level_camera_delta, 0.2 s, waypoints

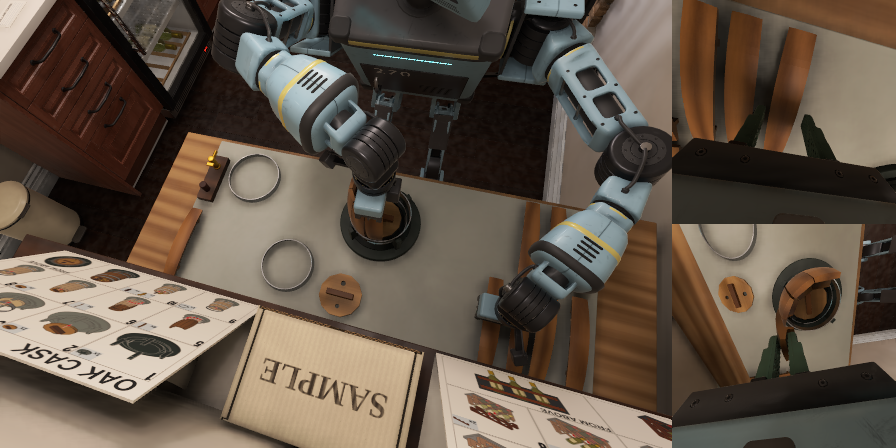R 4 670 283, 0 100 -2, 23 2 97, 13. L 258 872 94, 0 100 0, -96 0 27, 51. Base. Camera 929, -10 93 35, 99 11 0

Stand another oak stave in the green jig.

R500526501500500500487 L500519500500500500500 B500500500
